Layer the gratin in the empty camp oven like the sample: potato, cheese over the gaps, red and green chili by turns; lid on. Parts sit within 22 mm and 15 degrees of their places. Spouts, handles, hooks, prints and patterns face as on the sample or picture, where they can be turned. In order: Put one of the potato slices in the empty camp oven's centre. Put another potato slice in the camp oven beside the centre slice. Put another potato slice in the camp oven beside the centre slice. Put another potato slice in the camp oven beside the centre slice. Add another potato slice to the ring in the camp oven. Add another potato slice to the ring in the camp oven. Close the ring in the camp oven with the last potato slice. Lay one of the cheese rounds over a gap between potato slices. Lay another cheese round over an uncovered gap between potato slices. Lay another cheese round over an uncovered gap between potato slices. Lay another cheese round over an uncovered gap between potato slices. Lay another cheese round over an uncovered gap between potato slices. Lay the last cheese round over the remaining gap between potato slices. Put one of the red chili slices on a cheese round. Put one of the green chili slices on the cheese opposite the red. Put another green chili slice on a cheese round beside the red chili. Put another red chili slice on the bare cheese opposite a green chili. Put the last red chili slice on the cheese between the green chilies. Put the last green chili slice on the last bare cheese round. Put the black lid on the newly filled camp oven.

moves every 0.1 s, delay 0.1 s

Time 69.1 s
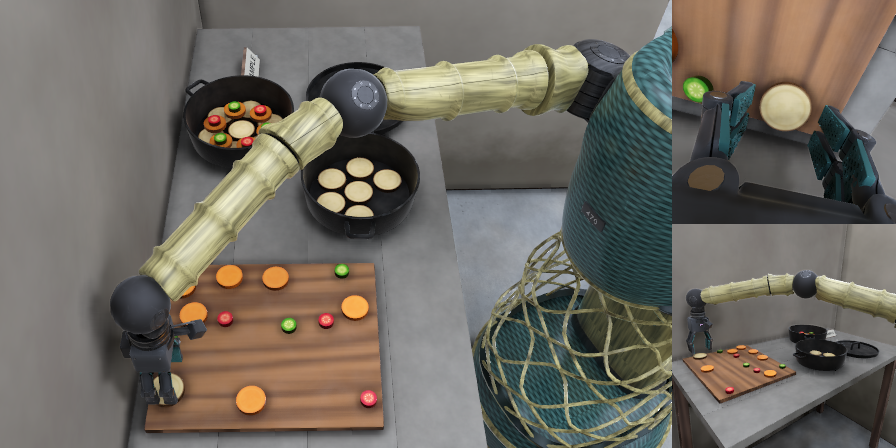C551 R428781392496600500503500400068e509704481

hold
hold
hold
hold
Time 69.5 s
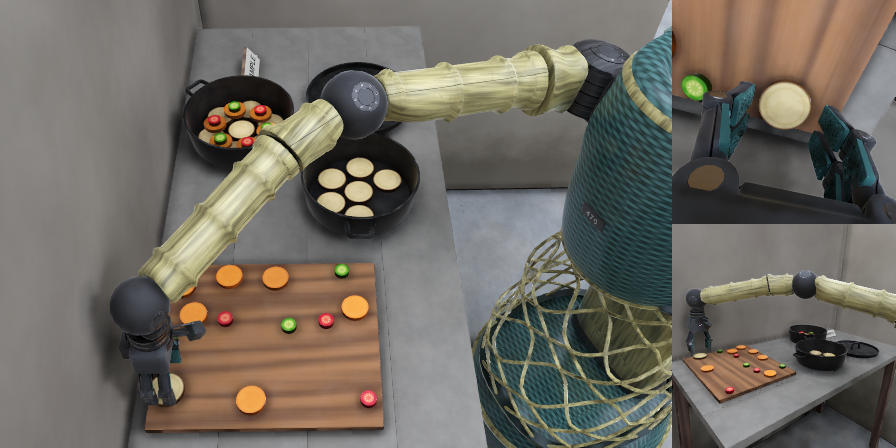C551 R428781392496600500503500400068e509704481

hold
R500500501
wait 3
R500505499500500500512
R500512498
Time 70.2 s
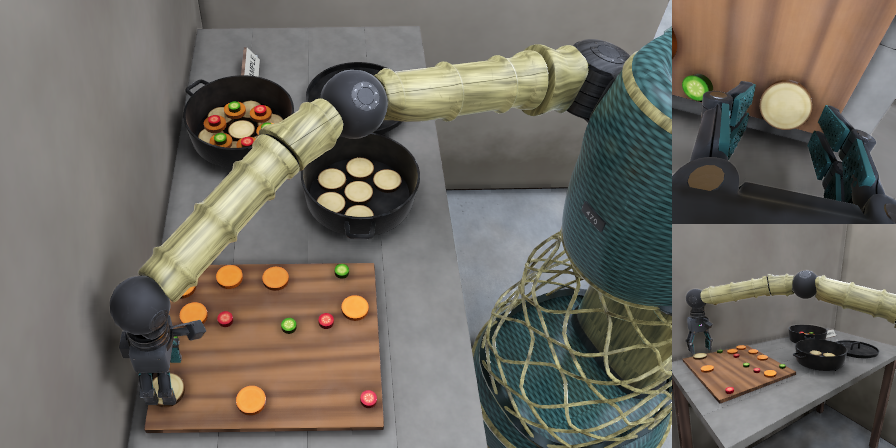C551 R427781392496600500503500400068e509704481

R500515499
R500513500
R500509500
R501507499
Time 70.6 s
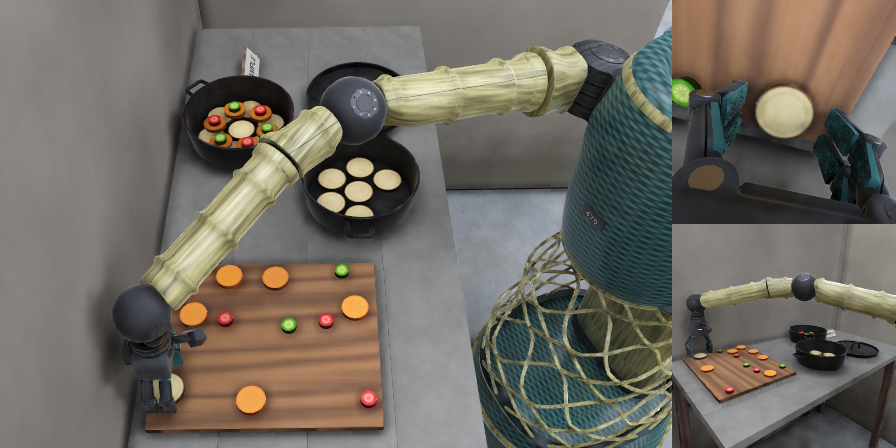C551 R427787392496600500503500400080e509707480

R501504499
R500501500
hold
hold
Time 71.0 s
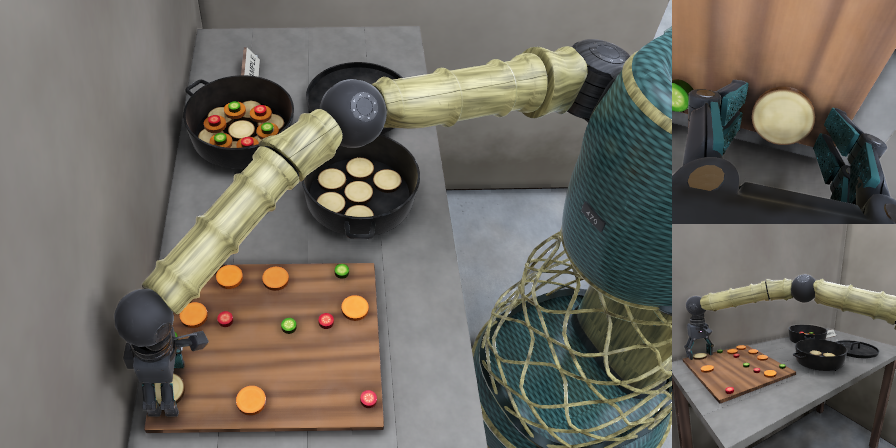C551 R427788392496600500503500400080e509708480

R500500500500500500480
hold
hold
hold
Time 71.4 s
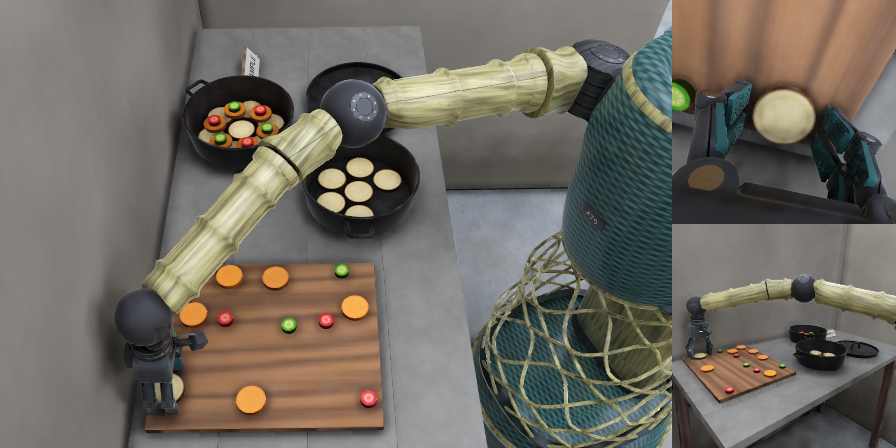C551 R427788392496600500503500400061e509708480

R501498500
R501489500
R501478501
R503472504e500483509
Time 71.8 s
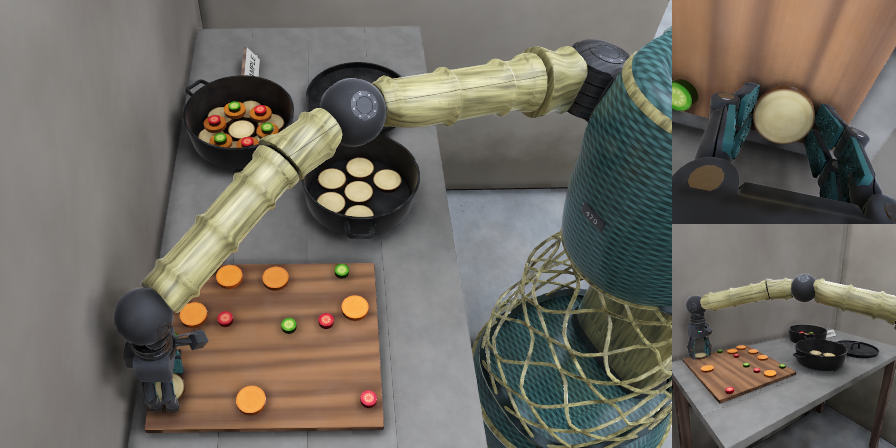C551 R427786392496600500503500400060e509705480

R505475506e499484514
R503485505
hold
R501500499
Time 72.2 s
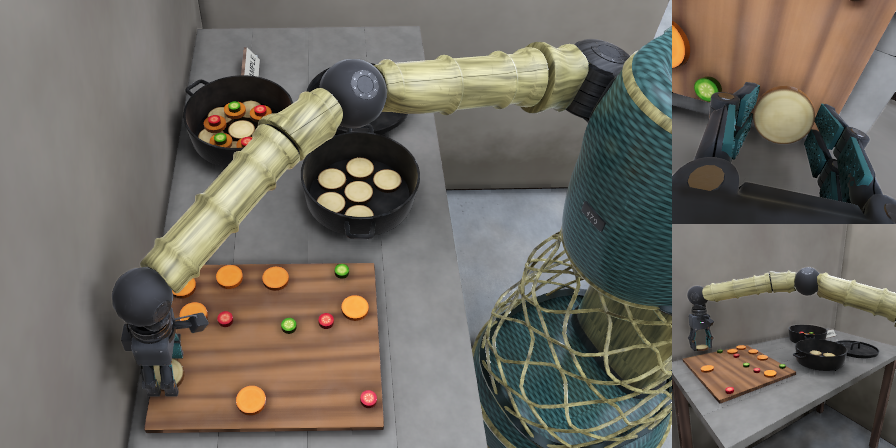C551 R429777394495600500503500400060e509700484

hold
R502499502
R508498508500501500500
R515496516500502500500
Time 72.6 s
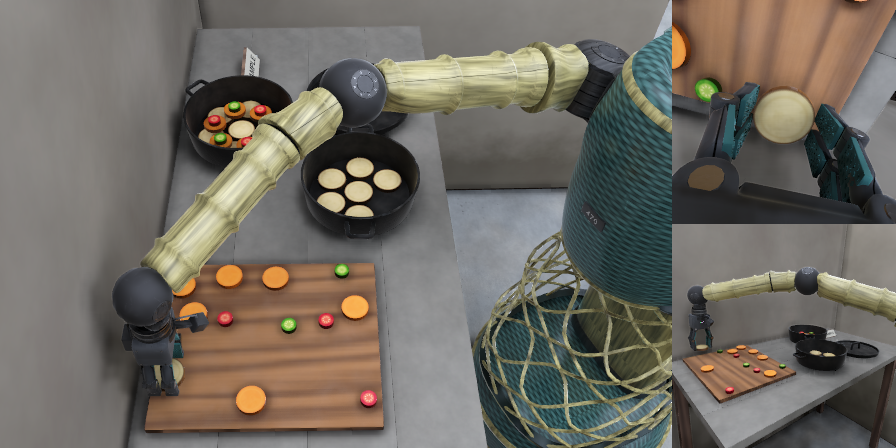C551 R430777394496600500503500400060e508698487

R526492527500504500500
R534491535500506500500e498465553
R538490539500506500500
R538491540500506499500
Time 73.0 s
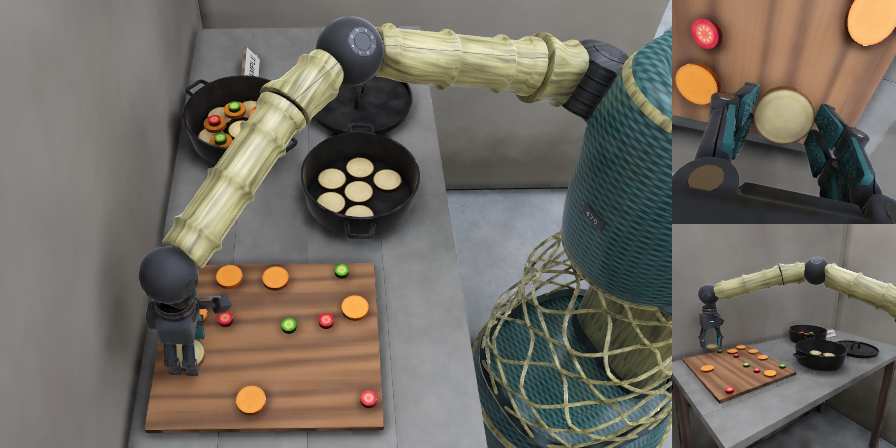C551 R441775407495600500496500400060e508683507

R539491539500506499500e507469548
R539491539500506499500e509473547
R539491540500506499500e511474545
R539491540500506499500e512477543
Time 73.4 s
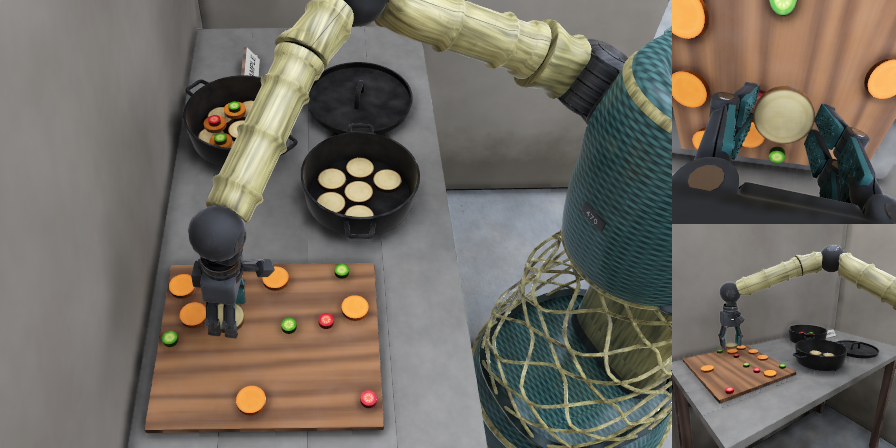C551 R460771427494600500486499401060e512670528

R538491539501507499500e514478542
R538491539501507499500e515480541
R538491539501506499500e516482541
R539491539500506499500e518484542
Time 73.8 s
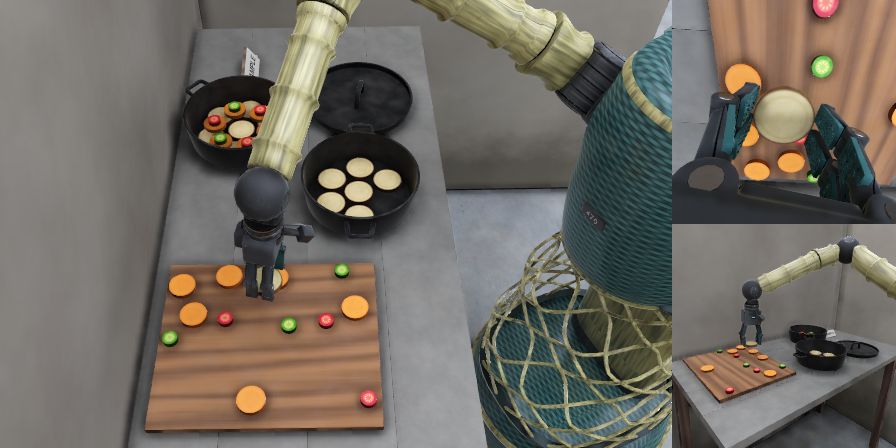C551 R476767444494600501476499403060e518661546

R539492539500506499500e519485541
R539492540501506499500e520487541
R538494539501506499500e520490540
R538496540501506499500e522492541
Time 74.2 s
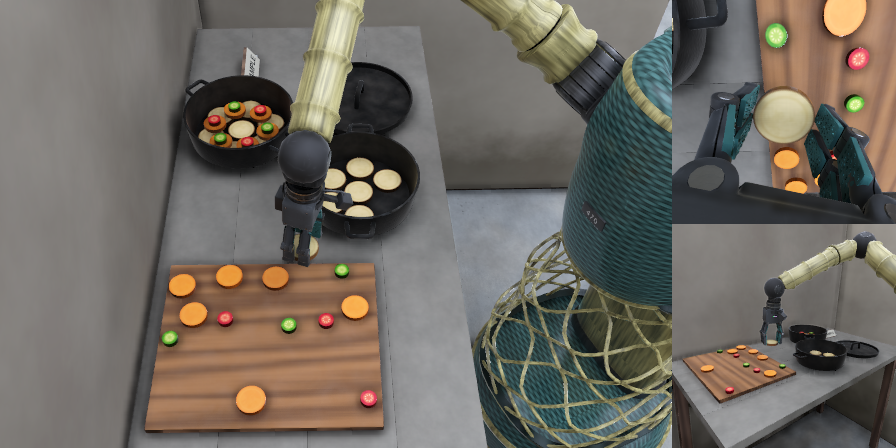C551 R493765461495600501467499405060e527655565

R538497539501506499500e522495540
R539498539501507499500e523497541
R538499539501507499500e523499541
R537499538501506499500e523502541
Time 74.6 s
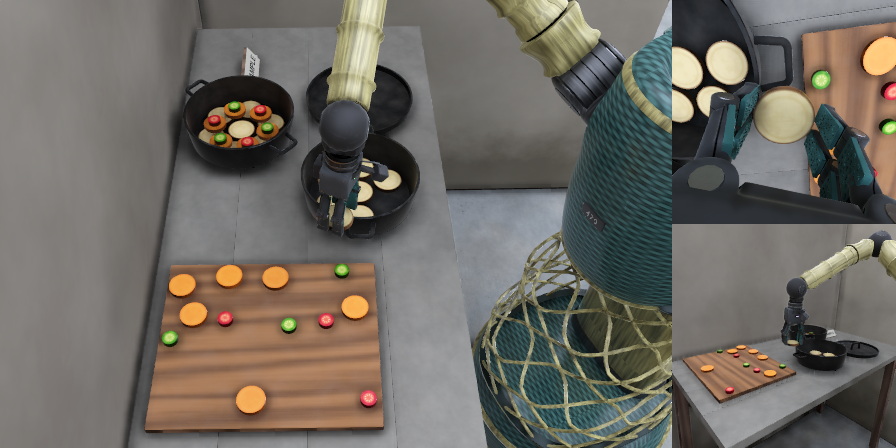C551 R507764476495600501459499409060e537654583

R534499536501505499500e523504539
R530499532501505500500e522506535
R527500528501505500500e520507531
R524501524501504499500e517508527
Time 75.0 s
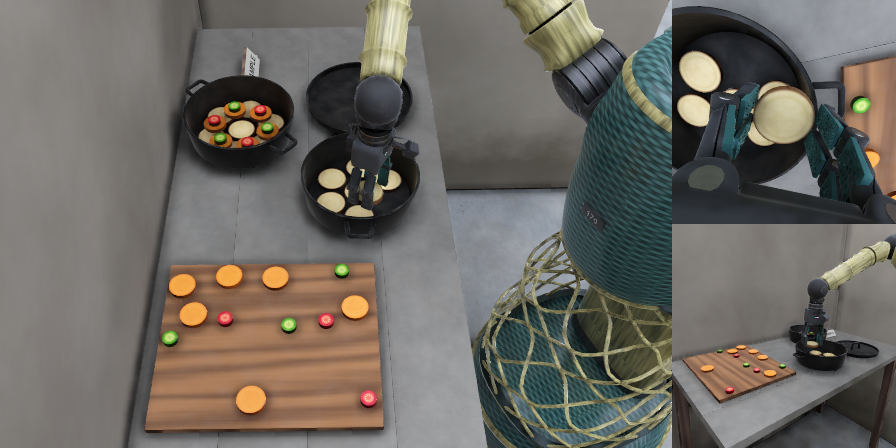C551 R523764493495600502451499413060e546657599

R519503520501503499500e513509522
R515505516501502500500
R510507511
R506508506501501500500
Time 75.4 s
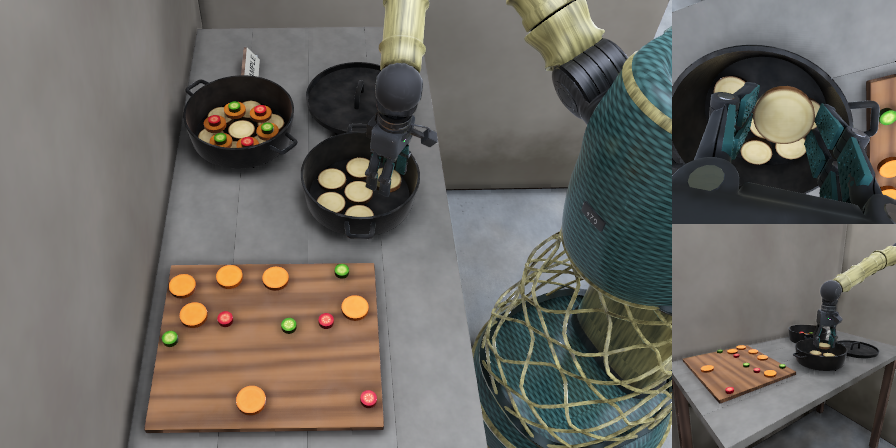C551 R529766500496600502449500414060e551661607

R503504502
R501501500
hold
hold
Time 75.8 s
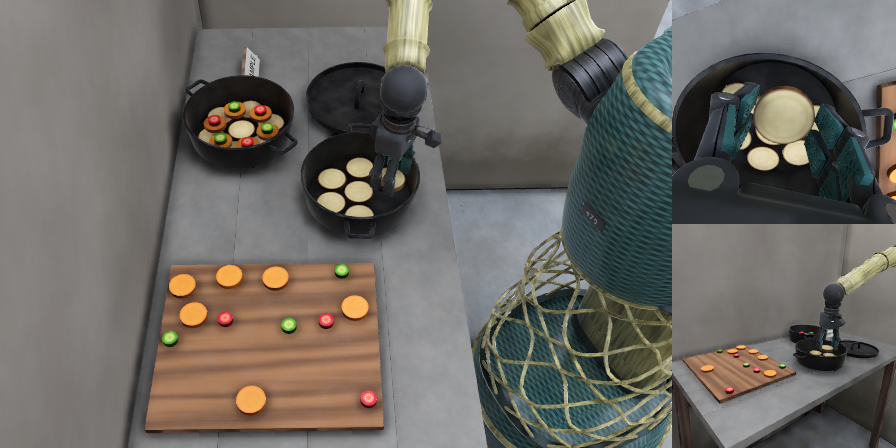C551 R530768501496600503448500415060e551661607

R500508500
R500517500e491507497
R500527500
R500531500
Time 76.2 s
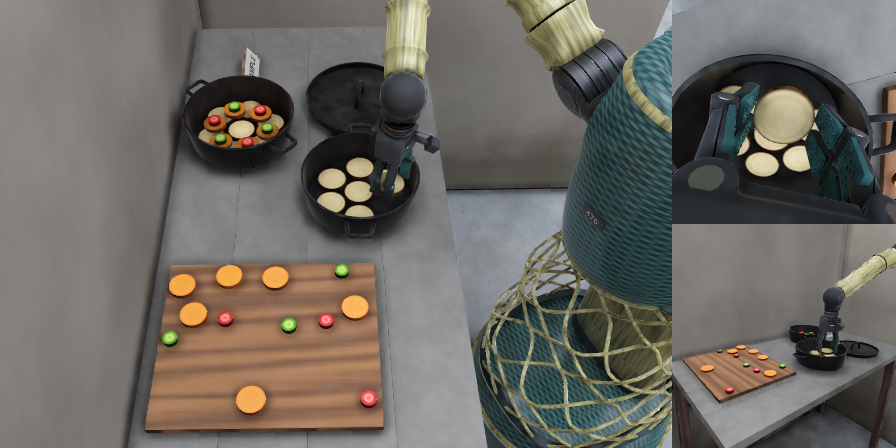C551 R530777501496600503448500415060e547663605

R500527499
R501520499e489508495
R501514500e492508499
R500510500499500500500e495505499
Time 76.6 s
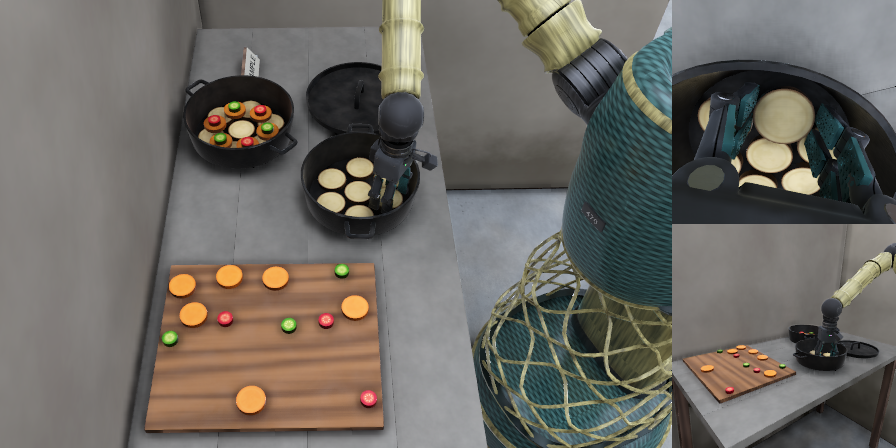C551 R530785501496600503448500414060e542665602

R500505500
hold
hold
hold
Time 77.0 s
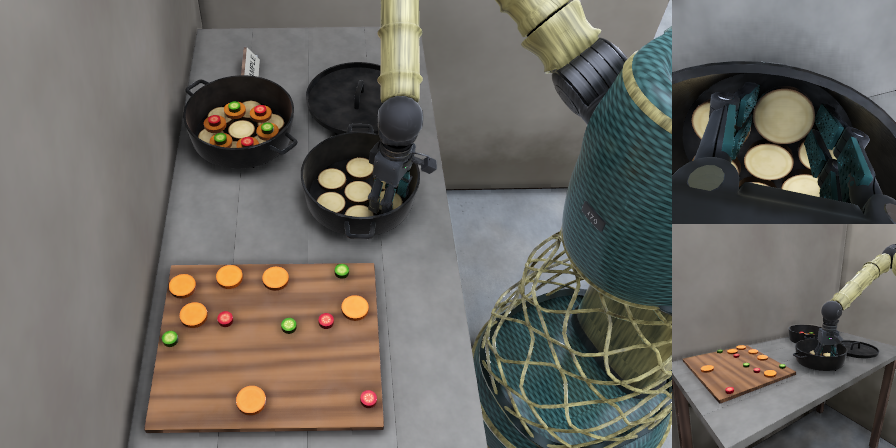C551 R530786501496600502448500414060e542666602

R500500499500500500508
hold
hold
hold
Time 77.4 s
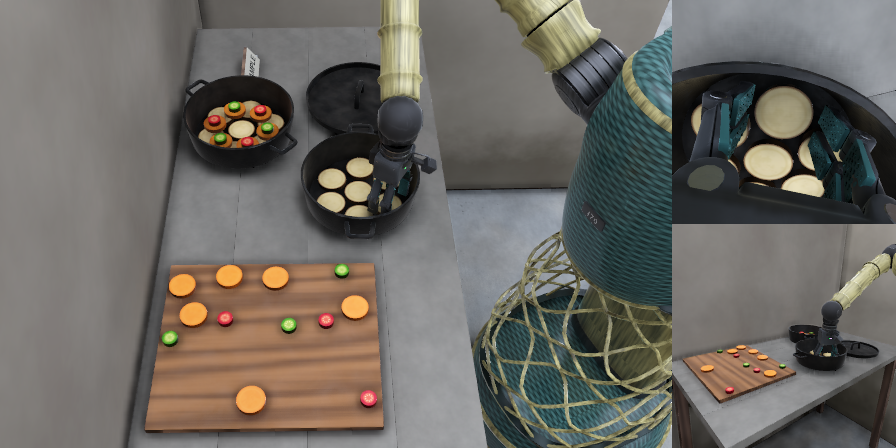C551 R530786501496600502448500414069e541666602

R500498500
R500488500
R500476499
R499462496500501500500e517489510
R496455491500502500500e516486504
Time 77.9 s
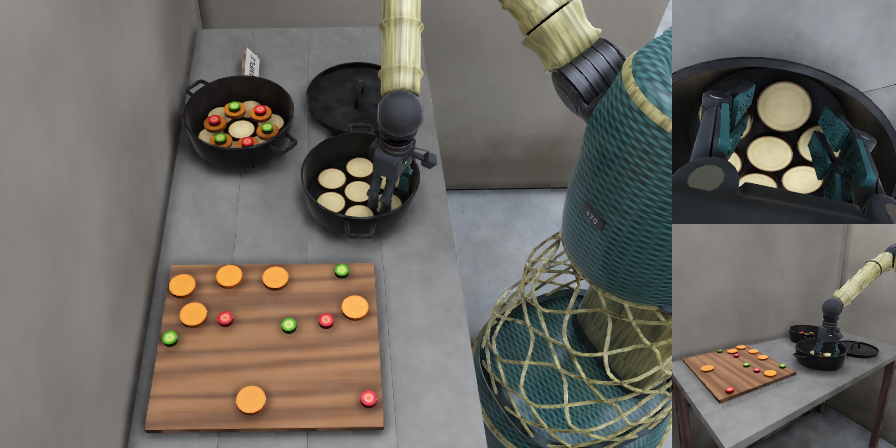C551 R530779501496600502448500415069e546663605

R487463478500504499500e502479483
R478476463500506499500e486474460
R473489453500507499500e477476447
R473497452500507500500e474483445
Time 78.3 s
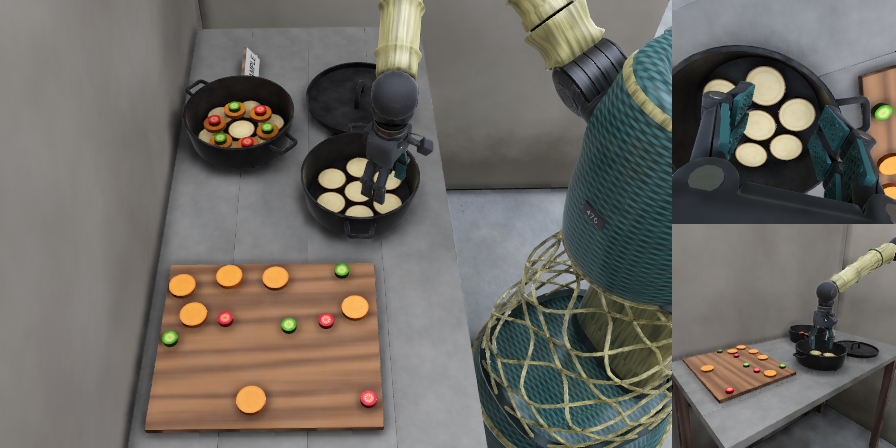C551 R523765489497600502442500418068e543653591

R472500453500508500500e475488445
R471501452499508500500e477492447
R472501452499508500500e479496450
R472500452499508500500e480498451
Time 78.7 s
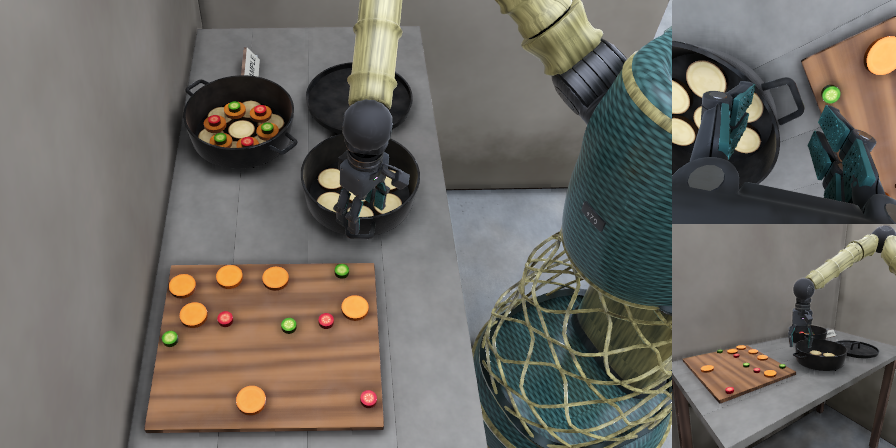C551 R510765466498600503432501427068e533649567

R472502453499508500500e482501452
R472505452499507500500e483504452
R472508452499507501500e483508452
R472509453499508501500e484510453
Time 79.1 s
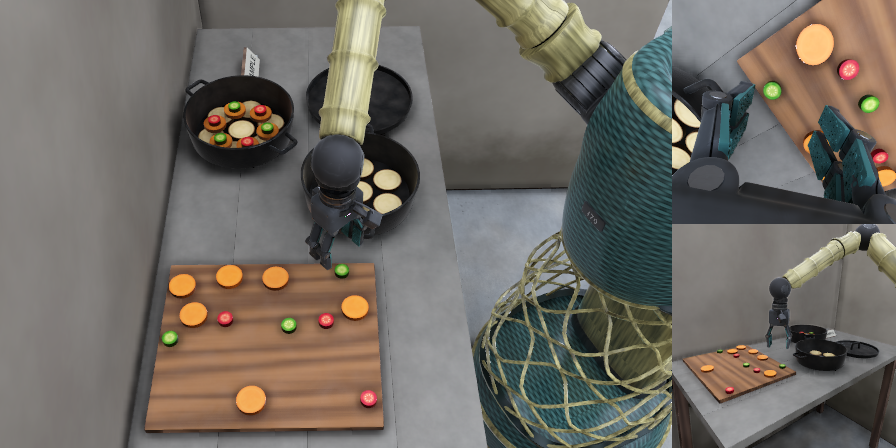C551 R498766445499600503424501435068e525650545

R472511453499508501500e485512453
R472512453498508500500e486515454
R472512453498508500500e487517454
R472513454499508501500e489519454
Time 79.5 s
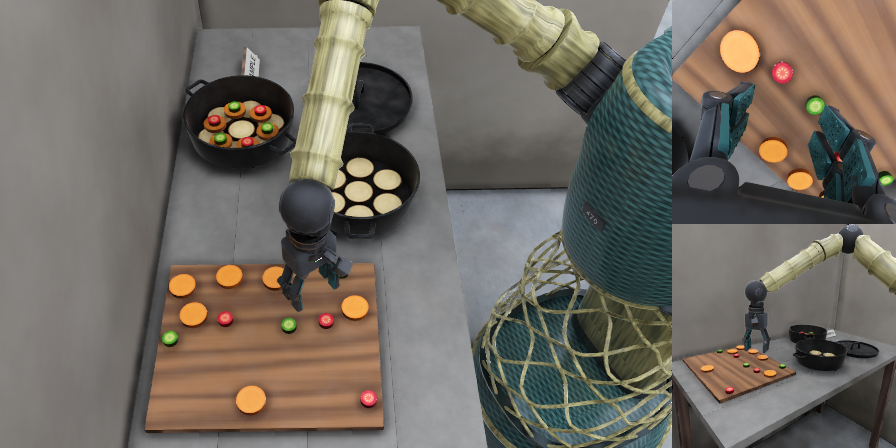C551 R488770427500600502418501443069e519657525

R473513455499508501500e490521454
R473513456499507501500e492522456
R475511460499507501500e493522460
R478510463499506501500e495522464
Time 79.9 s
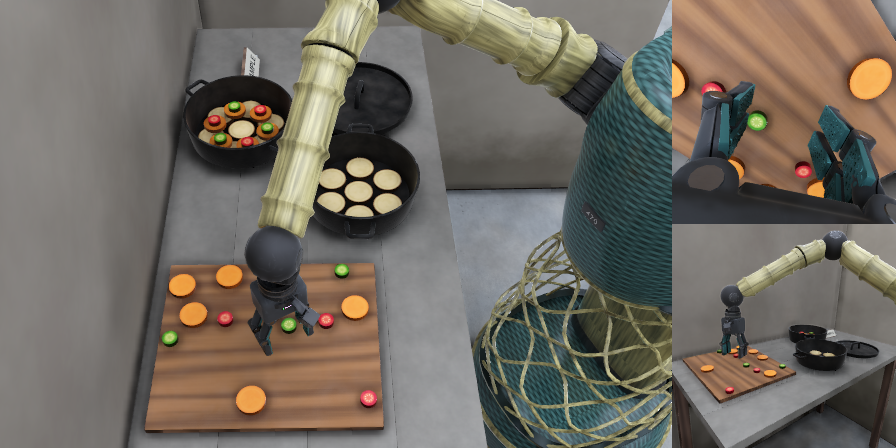C551 R477775407501600501412501453068e516666505

R480509467499505501500e497520468
R483509472499505501500e498518471
R485507477500504501500e499515477
R488505481500503501500
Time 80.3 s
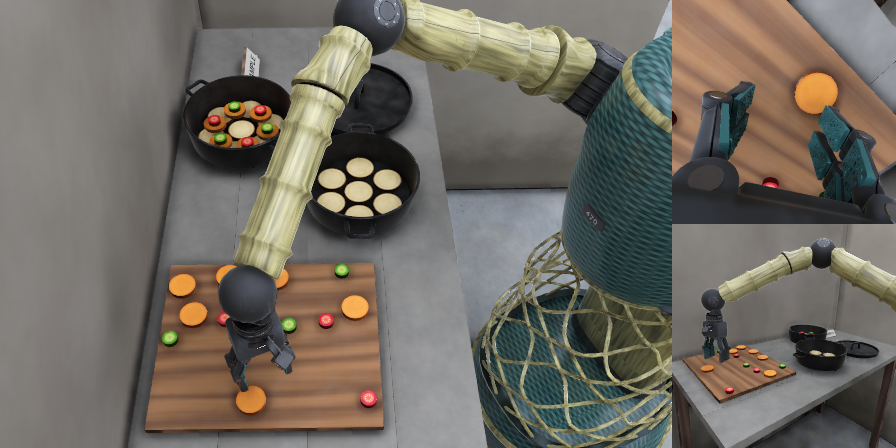C551 R469779393501600500408501460069e515675492

R491504485
R493503489
R496501495
hold
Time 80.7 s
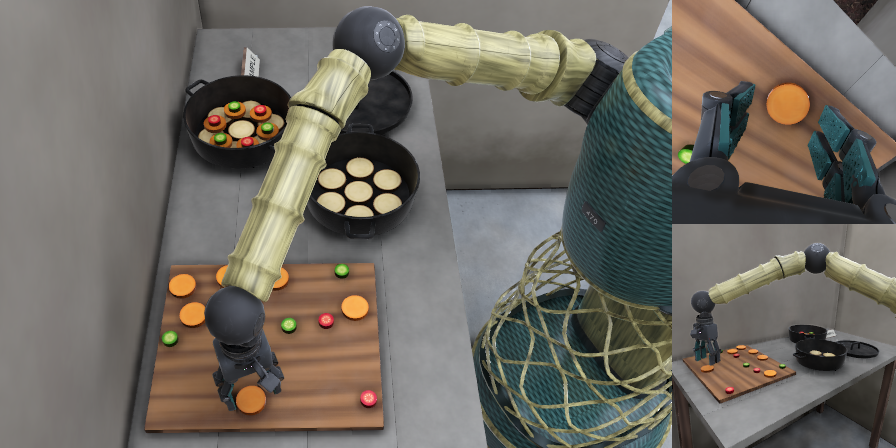C551 R465780387500600500408500462068e515678487

hold
R500500500
R500501500
R501507499
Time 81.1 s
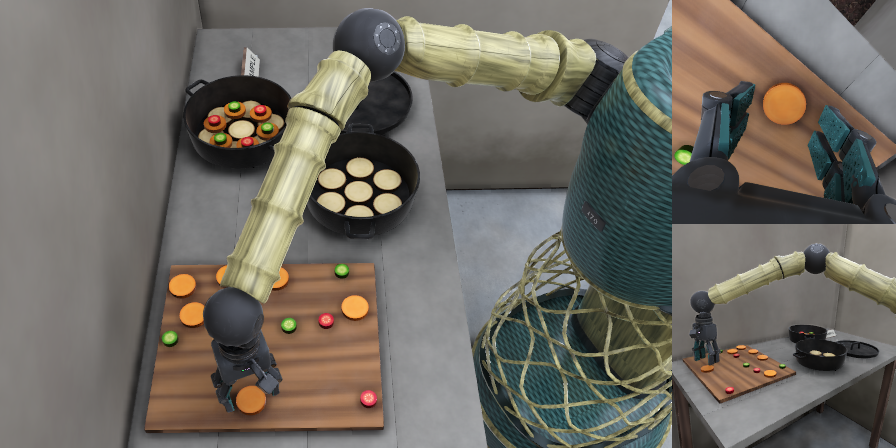C551 R465780387500600500408500462068e515678487

R501513499
R501515499
R500513500e496509500
R500511500
